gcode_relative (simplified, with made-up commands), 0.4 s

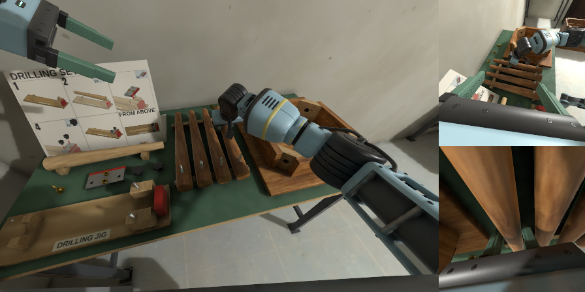R 718 -46 26, 42 8 -90, -19 98 0, 37. L 571 207 354, 35 -71 -61, -93 -31 -19, 110. Base. Camera 222 -3 469, 66 -3 -75, -5 -100 0

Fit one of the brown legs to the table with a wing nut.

T1 G91 G1 X-15.5 Y-2.8 Z48.0 A0.0 B0.0 C0.0 S31.8
T2 G91 G1 X0.1 Y0.0 Z-0.1 A0.0 B0.0 C0.0 S50.5
